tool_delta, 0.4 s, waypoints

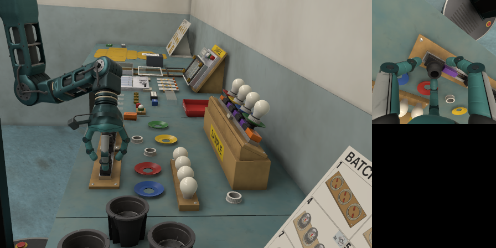R -189 458 930, 0 100 2, -15 -2 99, 59, tips 0 -39 152, 33 19 152, -32 18 152. Base. Camera 1318, 2 34 94, 100 -7 0

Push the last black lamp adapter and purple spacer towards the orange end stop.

R501518521501500502501t500500500i501500500m499501500 B500500500
